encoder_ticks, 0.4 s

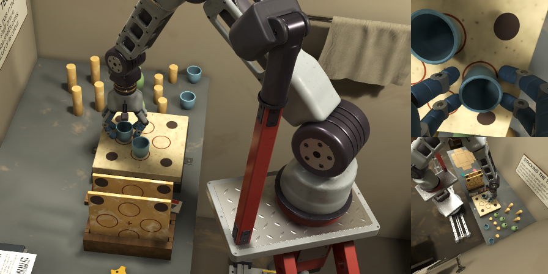R joints -39 50 104 0 25 -42, 653 347 860, 0 1 -100, 17 99 1, 44, tips 19 -30 146, 18 30 147, -18 31 146, -18 -30 147. Torso joints 511. Base. Camera -536 567 2054, 66 -26 -70, -27 -96 9
1604,2617,3236,2050,2335,1575,44,19,-30,146,18,30,147,-18,31,146,-18,-30,147,511,0,0,2048

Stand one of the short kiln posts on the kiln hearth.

1627,2571,3233,2050,2383,1570,45,19,-29,146,18,30,147,-18,30,146,-18,-30,146,511,0,0,2048
